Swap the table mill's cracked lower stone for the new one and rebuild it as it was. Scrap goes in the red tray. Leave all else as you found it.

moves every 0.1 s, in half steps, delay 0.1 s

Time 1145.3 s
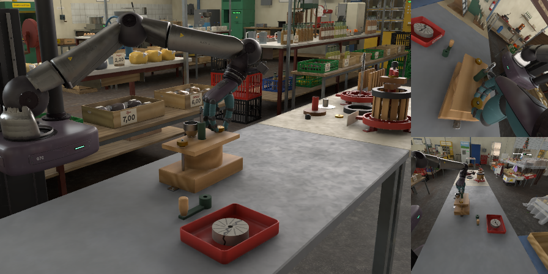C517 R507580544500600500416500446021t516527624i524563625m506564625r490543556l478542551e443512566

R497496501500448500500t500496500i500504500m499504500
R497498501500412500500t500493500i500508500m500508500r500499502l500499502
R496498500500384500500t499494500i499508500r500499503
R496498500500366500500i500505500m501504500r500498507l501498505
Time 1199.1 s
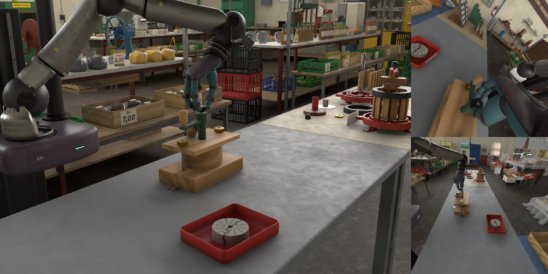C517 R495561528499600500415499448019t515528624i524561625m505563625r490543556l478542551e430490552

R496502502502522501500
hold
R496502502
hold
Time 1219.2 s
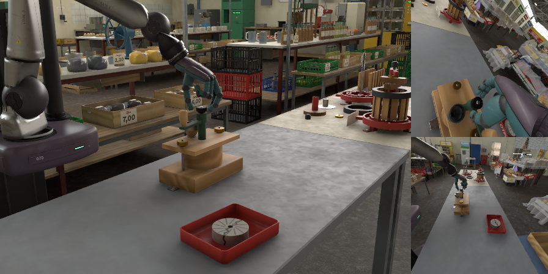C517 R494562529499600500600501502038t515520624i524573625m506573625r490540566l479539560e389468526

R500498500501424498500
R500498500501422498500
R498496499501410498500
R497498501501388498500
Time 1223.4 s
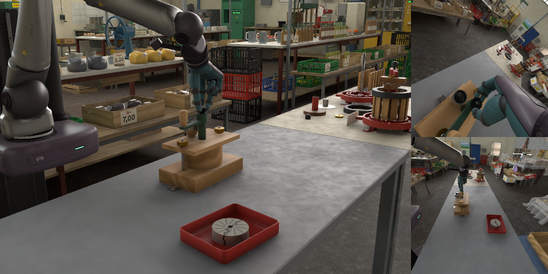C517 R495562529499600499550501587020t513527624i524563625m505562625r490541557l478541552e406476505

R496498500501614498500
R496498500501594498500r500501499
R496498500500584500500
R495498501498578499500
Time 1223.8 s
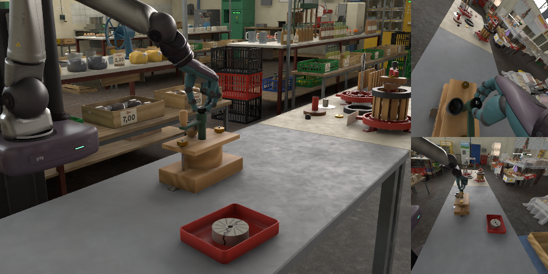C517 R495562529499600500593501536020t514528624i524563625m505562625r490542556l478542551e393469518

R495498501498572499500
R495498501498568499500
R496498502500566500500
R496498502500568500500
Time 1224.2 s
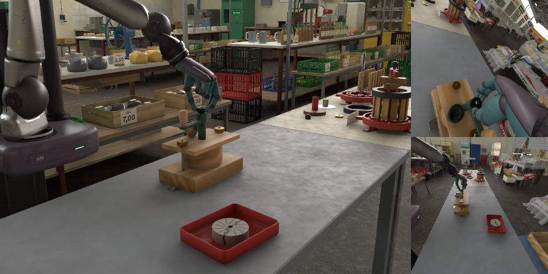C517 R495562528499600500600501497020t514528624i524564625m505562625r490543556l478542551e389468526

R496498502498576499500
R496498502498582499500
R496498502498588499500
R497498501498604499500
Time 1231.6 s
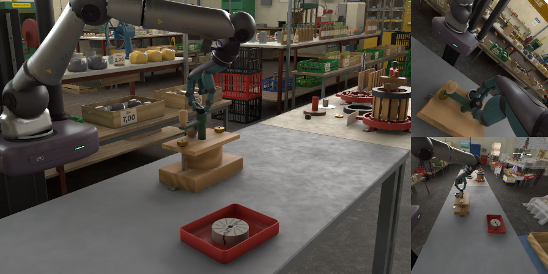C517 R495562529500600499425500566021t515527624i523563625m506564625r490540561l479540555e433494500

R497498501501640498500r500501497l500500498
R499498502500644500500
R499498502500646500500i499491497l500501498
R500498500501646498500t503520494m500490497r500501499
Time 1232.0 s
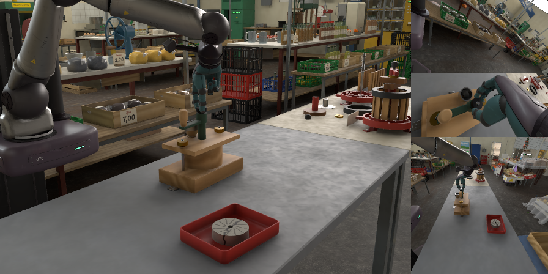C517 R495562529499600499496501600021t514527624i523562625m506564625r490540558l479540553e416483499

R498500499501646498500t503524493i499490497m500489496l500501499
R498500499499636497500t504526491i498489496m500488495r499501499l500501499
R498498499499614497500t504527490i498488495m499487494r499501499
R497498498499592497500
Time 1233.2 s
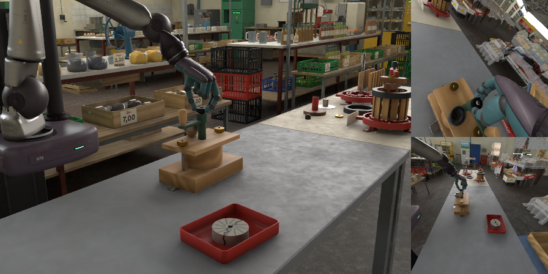C517 R495562529499600501597501477020t515529624i524563625m506564625r490543556l478542551e390468528

R498498499498588499500
R497500498498606499500
R497500498500626500500t503522493i498487496m500487495
R497498498500640500500t502520494i499488496m500488495
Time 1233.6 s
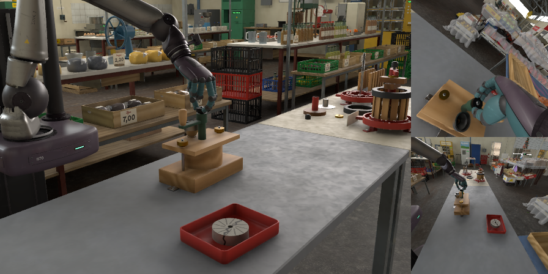C517 R495562529500600501578501437020t515528624i523563625m506564625r490543556l478542551e395469533

R497498498499644502500t501518495i499489497m500489496
R496500500499646502500t502522493i499488496m500489495
R495500501499646502500t503525491i498488496m500487495
R495500501499646502500t504527490i498487495m499487494
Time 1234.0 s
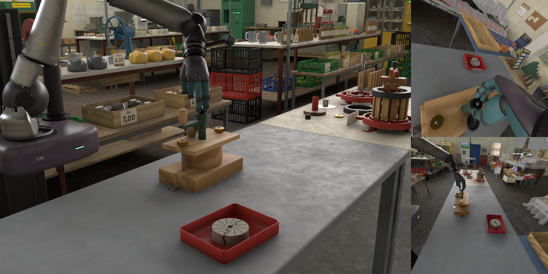C517 R495562528501600501494501400021t514527624i524562625m506564625r490543556l478542551e413476541

R495500501500642500500
R495498501502622501500t504526491m499486494
R495498501502594501500
R496498502502558501500
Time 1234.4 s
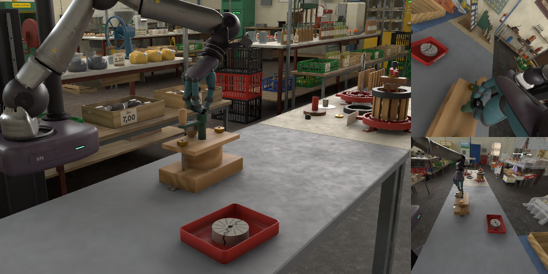C517 R495562528501600499420500439020t513528624i525561625m506564625r490543556l478542551e430487544

hold
Rt509526491i497489496m498484493
hold
Rt511526491
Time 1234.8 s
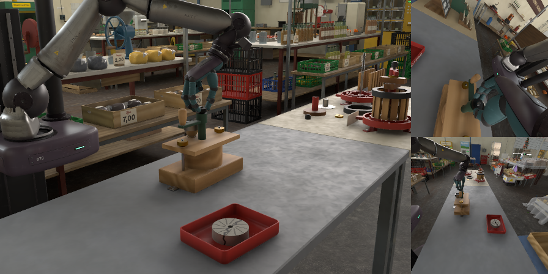C517 R495562528500600499408500462020t511528624i525561625m507565625r490543556l478542551e434490543

Rt509521493i497491497m499487495
R495498504t503508498i499496499m500495498
R495494504t499499500i500501500m501501500
R495484504500496500500t499497500i500503500m500503500
R495468501500492500500t500496500i500504500m500504500
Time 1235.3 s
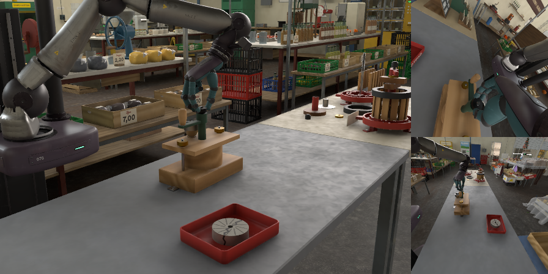C517 R495562528500600499408500462022t511527624i525562625m507566625r490543556l478542551e434490543

R494442494500480500500t502485500i500516500m500515500r500499502l500499501
R491422480501464498500t503476501i499528500m500525500r500498506l501498505
R480418455501434498500t503478501i499525500m500522500r500498504l500499504
R467428429500406500500t502487500r500497504l500499503
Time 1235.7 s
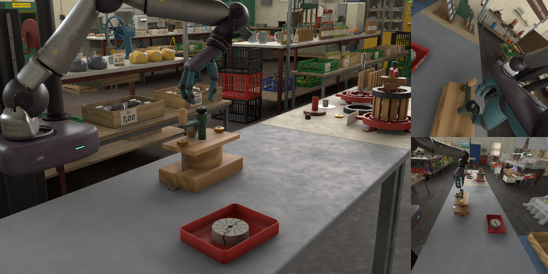C517 R495556528500600500411500455043t512517624i525574626m507577626r490543557l478541552e430487543

R457438407500382500500r500498504l501498503
R455442396498370499500
R456446402498374499500l501499502
R461452414498386499500r500501502l500500501
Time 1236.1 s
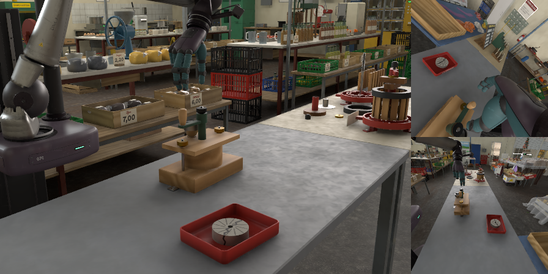C517 R489542513501600501459501409079t514500625i524594625m507594626r490539564l479538557e410474537

R471466436497414501500
R478478454496442500500l500501501
R488488477498470499500
R493494489l500501501
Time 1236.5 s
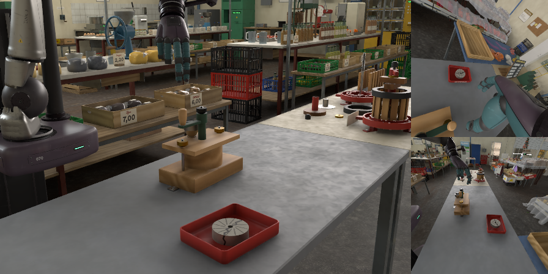C517 R483535501500600501515501401079t514500624i524594625m507594626r490540565l479538558e389468531

hold
hold
hold
hold
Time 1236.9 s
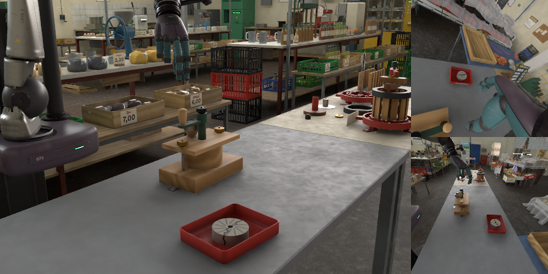C517 R483535500500600501520501402079t514499624i524594625m507594626r490540566l478539559e387468530

hold
hold
hold
hold
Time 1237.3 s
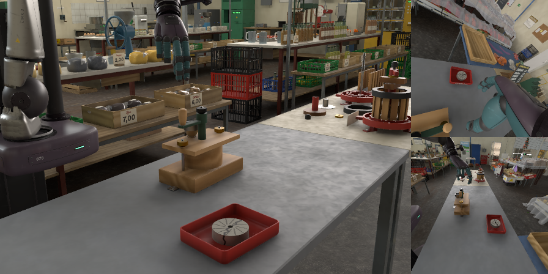C517 R483535500500600501520500402079t514499624i524594625m507594626r490540566l478539559e387468530

hold
hold
hold
hold
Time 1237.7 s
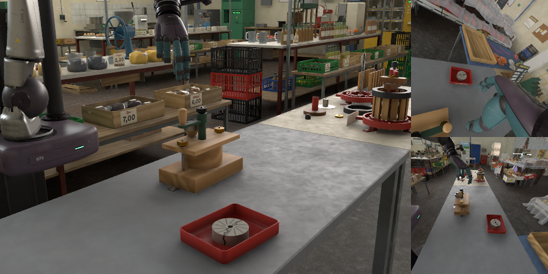C517 R483535499500600501520500402079t514499624i524594625m507594626r490540566l478539559e387468530

done
